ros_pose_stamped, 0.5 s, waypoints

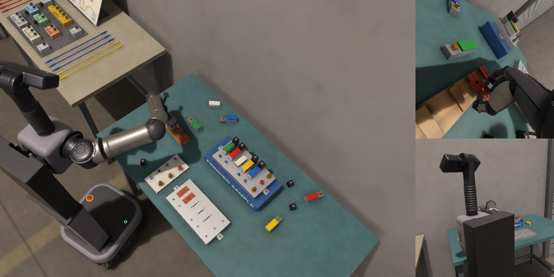R 493 -260 891, 0 0 -100, -13 -99 0, 12, tips 14 22 91, 15 55 91, 6 36 55, -8 34 50. Base. Camera -220 -848 2323, 45 24 -86, 52 -85 4
pose: {position: {x: 0.4926, y: -0.2600, z: 0.8913}, orientation: {x: -0.998, y: 0.066, z: 0.000, w: 0.000}}
gripper: {position: 0.0118}
thumb: {thumb_x: 0.0143, thumb_y: 0.0215, thumb_z: 0.0908}
index: {index_x: 0.0147, index_y: 0.0555, index_z: 0.0911}
middle: {middle_x: 0.0056, middle_y: 0.0363, middle_z: 0.0551}
ring: {ring_x: -0.0082, ring_y: 0.0336, ring_z: 0.0498}
base: {forward: 0.0000, left: 0.0000, turn_left: 0.000}

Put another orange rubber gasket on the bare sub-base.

pose: {position: {x: 0.4303, y: -0.3292, z: 0.9017}, orientation: {x: -0.967, y: -0.254, z: 0.000, w: 0.001}}
gripper: {position: 0.0000}
thumb: {thumb_x: 0.0150, thumb_y: 0.0256, thumb_z: 0.0890}
index: {index_x: 0.0154, index_y: 0.0505, index_z: 0.0893}
middle: {middle_x: 0.0056, middle_y: 0.0373, middle_z: 0.0531}
ring: {ring_x: -0.0082, ring_y: 0.0347, ring_z: 0.0480}
base: {forward: -0.0001, left: -0.0001, turn_left: 0.000}
